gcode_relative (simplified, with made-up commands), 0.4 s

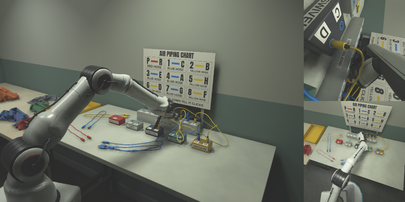R 872 -376 86, 63 -61 -47, 70 71 3, 0, tips 24 52 154, 26 79 157, 9 64 89, -14 61 79, -31 59 72. Base. Camera -461 -540 596, 93 22 -30, 24 -97 1

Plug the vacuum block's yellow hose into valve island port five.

G91 G1 X-0.6 Y0.4 Z-2.8
